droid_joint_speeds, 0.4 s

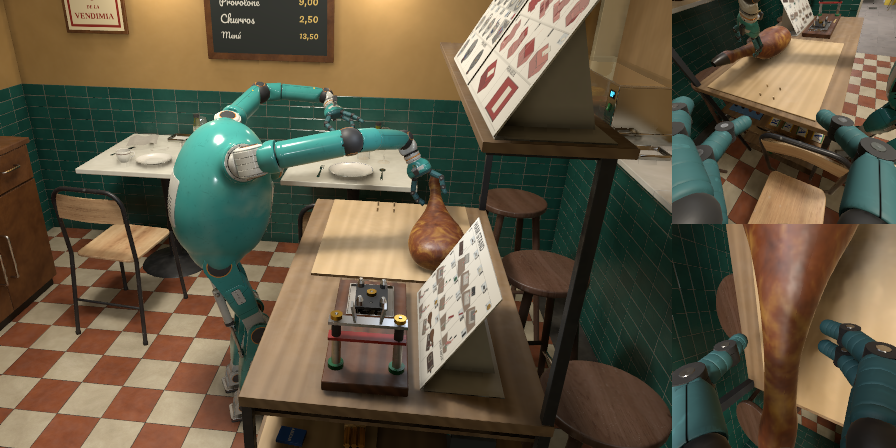R joints 108 44 -102 58 -100 75 71, 692 -292 1008, 36 -43 -83, -76 38 -53, 74, tips 0 -47 146, 12 44 147, -12 44 147. L joints 99 80 -90 75 -7 73 173, 525 225 1145, 1 -91 -40, -99 4 -13, 93, tips 0 43 145, 12 -92 137, -12 -42 147. Torso joints 473. Base. Camera -293 -1938 1767, 31 85 -42, 94 -34 1

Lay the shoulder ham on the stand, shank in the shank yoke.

[-0.25, -0.26, 0.02, -0.56, 0.00, -0.21, -0.24, 0.47, 0.000, 0.002, 0.000, 0.000, 0.002, 0.000, 0.000, 0.002, 0.000, 0.00, 0.00, 0.00, 0.00, 0.00, 0.00, 0.00, 0.26, 0.000, 0.000, 0.000, 0.000, 0.000, 0.000, 0.000, 0.000, 0.000, 0.000, 0.000, 0.000, 0.000]
